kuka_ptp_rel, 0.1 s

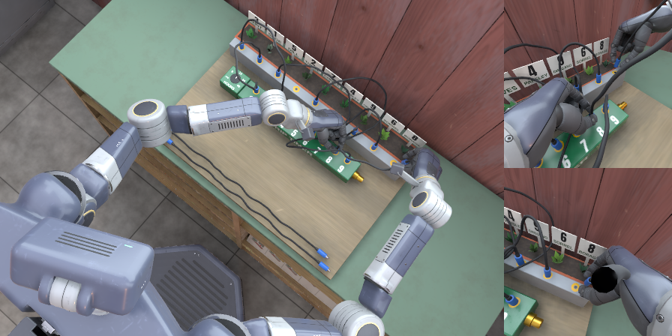R joints 39 72 -63 48 80 -54 2, 715 -276 108, 7 39 -92, 100 2 8, 8, tips 15 31 124, 15 63 126, 7 44 74, -10 40 66, -21 39 60. L joints 5 67 -68 51 74 -41 24, 647 -117 83, -12 -55 -83, -94 33 -8, 0, tips 17 -36 124, 16 -55 126, 6 -43 69, -10 -41 61, -21 -39 55. Torso joints 586. Base. Camera 170 -211 1363, 21 17 -96, 64 -77 1

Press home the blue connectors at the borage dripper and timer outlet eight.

R: PTP_REL {A1 -0.22, A2 0.23, A3 -0.18, A4 -0.35, A5 -0.44, A6 0.11, A7 -0.18}
R: GRIP(8.0)
L: PTP_REL {A1 0.07, A2 0.17, A3 0.08, A4 0.21, A5 -0.09, A6 -0.25, A7 0.22}
L: GRIP(5.5)
L: SET_index({index_x -0.3, index_y -1.5, index_z 0.0})
L: SET_little({little_x -0.3, little_y -0.4, little_z 1.1})
